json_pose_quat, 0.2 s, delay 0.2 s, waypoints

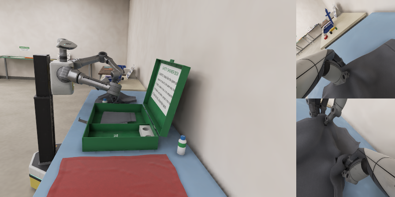R 509 -19 20, -5 -1 -100, 99 14 -5, 0, tips 18 48 131, 24 62 135, 7 62 135, -11 57 132. L 567 152 80, -1 -8 -100, -20 -98 8, 0, tips 19 -50 130, 20 -66 135, 6 -65 134, -11 -61 132. Base. Camera 147 -1758 557, 38 89 -26, 92 -37 8
{"right": {"position": [0.509, -0.019, 0.020], "rotation": [0.016, -0.656, -0.754, 0.019], "gripper": 0.000, "thumb": [0.018, 0.048, 0.131], "index": [0.024, 0.062, 0.135], "middle": [0.007, 0.062, 0.135], "ring": [-0.011, 0.057, 0.132]}, "left": {"position": [0.567, 0.152, 0.080], "rotation": [0.040, 0.994, -0.101, -0.003], "gripper": 0.000, "thumb": [0.019, -0.050, 0.130], "index": [0.020, -0.066, 0.135], "middle": [0.006, -0.065, 0.134], "ring": [-0.011, -0.061, 0.132]}, "base": [0.000, 0.000, 0.000]}

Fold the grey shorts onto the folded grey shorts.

{"right": {"position": [0.511, -0.022, 0.032], "rotation": [0.016, -0.656, -0.754, 0.020], "thumb": [0.022, 0.082, 0.111], "index": [0.021, 0.038, 0.123], "middle": [0.006, 0.049, 0.129]}, "left": {"position": [0.567, 0.153, 0.084], "rotation": [0.034, 0.994, -0.101, -0.001], "thumb": [0.022, -0.078, 0.112], "index": [0.021, -0.041, 0.124], "middle": [0.006, -0.054, 0.129]}, "base": [0.000, 0.000, -0.001]}
